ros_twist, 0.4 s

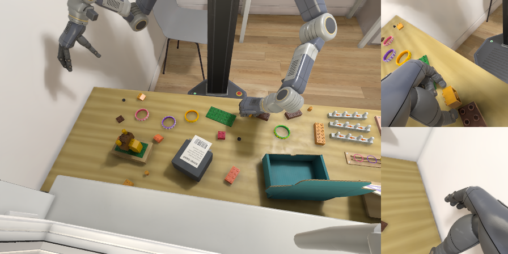R 409 -546 1029, 10 0 -99, 68 -73 7, 96, tips 15 -12 123, 21 106 124, 4 106 125, -13 107 122, -28 104 102. L 469 115 790, -13 6 -99, 42 91 0, 29, tips 15 -16 125, 15 -77 125, 6 -44 74, -10 -40 66, -21 -39 60. Base. Camera 967 -60 1521, -49 -9 -87, -7 100 -7

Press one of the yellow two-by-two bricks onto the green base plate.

right_twist: {linear: {x: 0.000, y: 0.000, z: 0.000}, angular: {x: 0.00, y: 0.00, z: 0.00}}
right_gripper: {position: 0.096}
right_thumb: {thumb_x: 0.000, thumb_y: 0.000, thumb_z: 0.000}
right_index: {index_x: 0.000, index_y: 0.000, index_z: 0.000}
right_middle: {middle_x: 0.000, middle_y: 0.000, middle_z: 0.000}
right_ring: {ring_x: 0.000, ring_y: 0.000, ring_z: 0.000}
right_little: {little_x: 0.000, little_y: 0.000, little_z: 0.000}
left_twist: {linear: {x: -0.001, y: 0.001, z: -0.004}, angular: {x: 0.00, y: 0.00, z: 0.00}}
left_gripper: {position: 0.022}
left_thumb: {thumb_x: 0.000, thumb_y: -0.015, thumb_z: 0.000}
left_index: {index_x: 0.000, index_y: 0.010, index_z: 0.000}
left_middle: {middle_x: 0.000, middle_y: 0.000, middle_z: 0.000}
left_ring: {ring_x: 0.000, ring_y: 0.000, ring_z: 0.000}
left_little: {little_x: 0.000, little_y: 0.000, little_z: 0.000}
cmd_vel: {linear: {x: 0.000, y: 0.000}, angular: {z: 0.000}}
